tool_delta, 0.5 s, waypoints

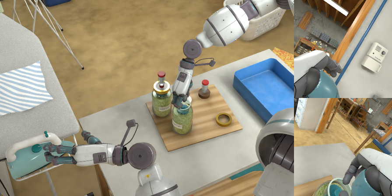R 107 1300 1178, -2 100 -3, -52 -3 -85, 6, tips 24 39 133, 26 77 135, 8 54 91. L -291 1008 758, -73 31 61, 69 31 66, 119, tips 21 14 152, 30 -130 154, 6 -130 154. Base. Camera 1481, -3 73 68, 100 4 0

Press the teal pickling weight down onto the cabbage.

R500500480500500500499t500500500i500500500m500500502 L500500499t500500500m500500500 B500500500
